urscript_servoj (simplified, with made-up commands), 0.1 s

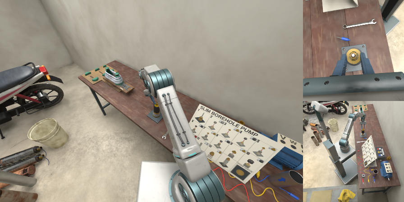R joints -27 55 -8 68 -8 85 -27, 584 156 174, -33 -40 -86, -77 64 0, 31. Torso joints 602. Base. Camera 4 155 794, 68 4 -73, 6 -100 0
servoj([-0.4655, 0.9543, -0.1445, 1.1916, -0.1416, 1.4799, -0.4740])
rq_move(183)
set_torso([0.602])
set_base([0.000, 0.000, 0.0000])

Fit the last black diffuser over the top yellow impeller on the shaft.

servoj([-0.4657, 0.9176, -0.1445, 1.1709, -0.1457, 1.5362, -0.4841])
set_base([0.000, 0.000, -0.0001])
